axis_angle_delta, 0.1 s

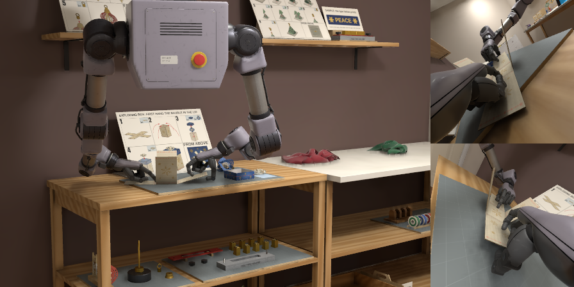R 460 -167 21, 10 24 -97, 36 89 26, 29, tips 15 16 109, 24 77 110, 5 43 75, -11 40 66, -27 38 59. L 499 54 -9, -4 -40 -91, 9 91 -41, 0, tips 32 -79 93, 26 -110 121, 5 -40 64, -11 -38 59, -27 -36 55. Base. Camera -1880 330 443, 97 -23 -12, -23 -97 0

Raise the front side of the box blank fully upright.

right position: 0.0 0.7 -0.1; rotation: -0.99 -0.09 -0.14 0.1; gripper: 2.9; index: 0.0 0.0 -0.1; middle: 0.0 0.0 0.0; ring: 0.0 0.0 0.0; little: 0.0 0.0 0.0
left position: -0.3 0.0 -1.0; rotation: 0.97 -0.18 0.19 1.3; thumb: 0.0 0.7 0.7; index: -0.1 1.2 0.3; middle: 0.0 0.0 0.0; ring: 0.0 0.0 0.0; little: 0.0 0.0 0.0
base: 0.0 0.0 0.0
